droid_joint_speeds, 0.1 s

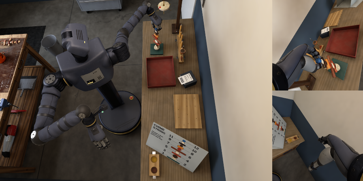R joints 93 31 -67 116 -115 105 -104, 495 -74 1363, 0 0 -100, 100 0 0, 96, tips 15 -12 123, 21 106 124, 4 106 125, -13 107 122, -28 104 102. L joints -55 15 114 64 82 -98 -85, -227 630 1094, 0 1 -100, -93 -38 0, 14, tips 15 -32 124, 23 -61 125, 6 -61 124, -10 -43 56, -22 -42 51. Torso joints 922. Camera 783 125 2424, -39 7 -92, 43 90 -12

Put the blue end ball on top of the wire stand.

[0.00, 0.01, 0.00, 0.01, 0.00, 0.00, 0.01, 0.00, 0.000, 0.000, 0.000, 0.000, 0.000, 0.000, 0.000, 0.000, 0.000, 0.000, 0.000, 0.000, 0.000, 0.000, 0.000, -0.07, 0.10, -0.07, -0.17, 0.04, -0.14, -0.35, 1.00, -0.018, 0.069, 0.029, 0.000, -0.023, 0.011, -0.006, -0.017, 0.008, 0.000, 0.000, 0.000, 0.000, 0.000, 0.000, 0.000]
